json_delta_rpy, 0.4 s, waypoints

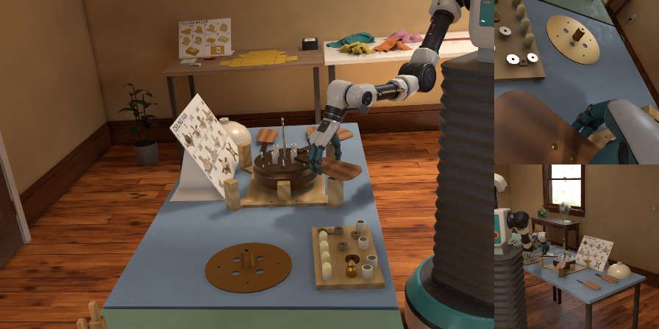R 624 -189 895, -12 -1 -99, 99 0 -12, 70, tips 15 4 124, 24 89 125, 6 88 125, -10 43 56, -22 42 51. Base. Camera 1677 866 1524, -54 -75 -38, -79 61 -9

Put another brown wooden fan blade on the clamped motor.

{"arm": {"position": {"x": 0.0, "y": 0.0, "z": -8.0}, "rotation": {"roll": -0.3, "pitch": 0.3, "yaw": -0.3}, "grip": 0.57, "thumb": {"thumb_x": 1.8, "thumb_y": 27.4, "thumb_z": -2.1}, "index": {"index_x": -0.9, "index_y": -14.3, "index_z": -0.2}, "middle": {"middle_x": -0.7, "middle_y": -12.1, "middle_z": -1.5}, "ring": {"ring_x": -0.1, "ring_y": 0.3, "ring_z": -0.2}, "little": {"little_x": 0.4, "little_y": 0.0, "little_z": 0.0}}, "base": {"forward": 0.1, "left": -0.2, "turn_left": 0.0}}
